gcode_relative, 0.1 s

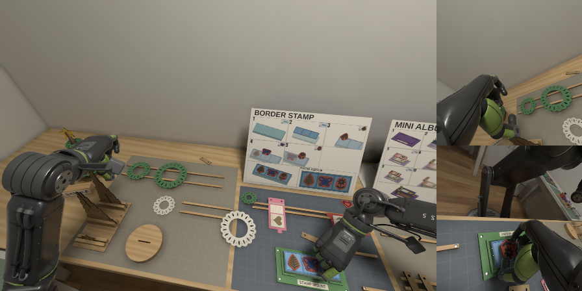R 270 -311 29, -1 0 -100, -65 76 1, 20, tips 18 22 107, 17 70 108, 6 45 63, -10 43 56, -22 42 51. L 463 278 252, 34 3 -94, -94 -8 -34, 27, tips 16 -18 106, 16 -76 108, 6 -44 74, -10 -40 66, -22 -39 59. Base. Camera 106 -2 634, 74 0 -67, -1 -100 0

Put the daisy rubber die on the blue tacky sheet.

T1 G91 G1 X-0.2 Y-0.7 Z-4.1 A0.0 B0.0 C0.0 S4.9
T2 G91 G1 X0.0 Y0.0 Z0.0 A0.0 B0.0 C0.0 S27.1
